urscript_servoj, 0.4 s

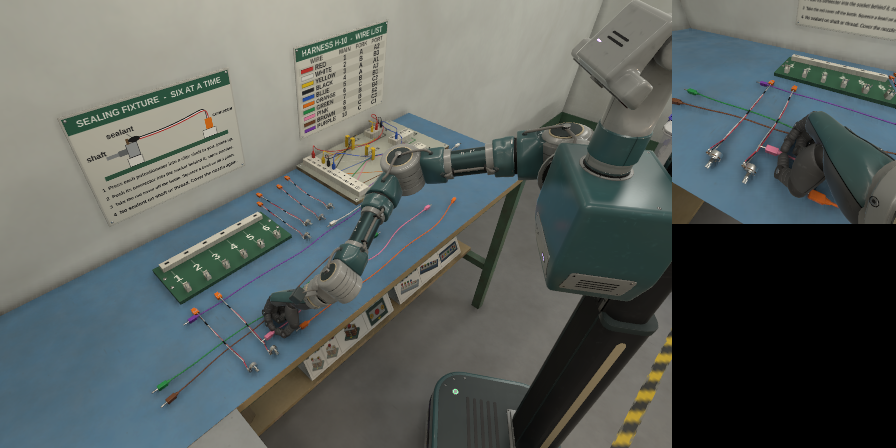R joints 74 7 -103 78 27 -65 135, 631 147 798, 26 44 -86, 86 -51 0, 0, tips 17 37 107, 19 52 109, 6 43 71, -10 40 63, -21 39 56. Torso joints 658. Base. Camera 366 666 1608, 17 -74 -65, -98 -21 -1
servoj([1.2932, 0.1194, -1.8009, 1.3669, 0.4756, -1.1301, 2.3642])
rq_move(255)
set_thumb([0.017, 0.037, 0.107])
set_index([0.019, 0.052, 0.109])
set_middle([0.006, 0.043, 0.071])
set_ring([-0.010, 0.040, 0.063])
set_little([-0.021, 0.039, 0.056])
set_torso([0.658])
set_base([0.000, 0.000, 0.0000])

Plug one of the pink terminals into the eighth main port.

servoj([1.2907, 0.1620, -1.8015, 1.4270, 0.4601, -1.1455, 2.3751])
set_thumb([0.017, 0.033, 0.106])
set_index([0.018, 0.060, 0.108])
set_middle([0.006, 0.044, 0.071])
set_ring([-0.010, 0.041, 0.064])
set_little([-0.021, 0.039, 0.058])
set_base([0.000, 0.000, -0.0006])
